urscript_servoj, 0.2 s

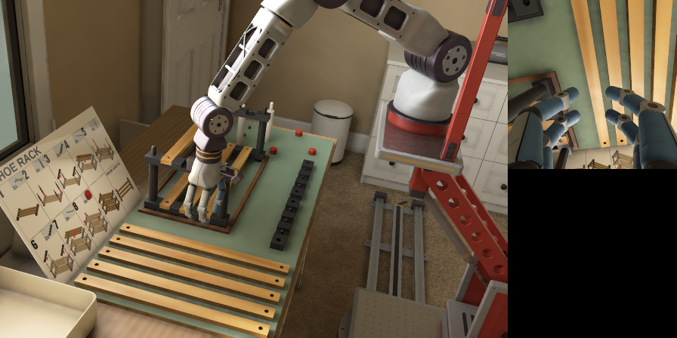R joints -41 60 88 -1 32 -40, 640 404 129, 0 -1 -100, 15 99 -1, 36, tips 18 -26 146, 18 26 146, -18 26 146, -18 -26 146. Torso joints 573. Base. Camera 327 1425 855, 17 -86 -49, -96 -25 11
servoj([-0.7134, 1.0527, 1.5380, -0.0130, 0.5531, -0.6936])
rq_move(182)
set_thumb([0.018, -0.026, 0.146])
set_index([0.018, 0.026, 0.146])
set_middle([-0.018, 0.026, 0.146])
set_ring([-0.018, -0.026, 0.146])
set_torso([0.573])
set_base([0.000, 0.000, 0.0000])

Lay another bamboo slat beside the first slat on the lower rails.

servoj([-0.7189, 1.1273, 1.5103, -0.0047, 0.4981, -0.8170])
